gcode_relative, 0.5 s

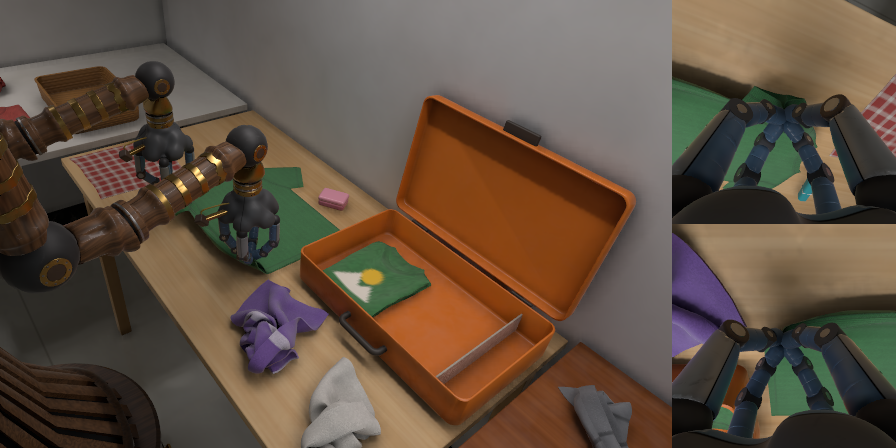R 546 -139 52, 0 0 -100, 69 72 0, 4, tips 0 -14 175, 9 -1 172, 0 10 173, -11 2 173. L 483 147 90, 0 0 -100, -91 41 0, 5, tips 0 14 174, 9 1 172, 1 -11 173, -10 1 173. Base. Camera 101 -931 850, 52 59 -61, 79 -61 8

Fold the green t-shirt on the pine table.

T1 G91 G1 X21.9 Y-0.1 Z3.0 A-0.2 B2.0 C0.0 S0.0
T2 G91 G1 X38.0 Y0.3 Z13.5 A-0.1 B0.1 C-10.3 S0.0
T2 M100 (index) -0.6 -0.7 -0.9
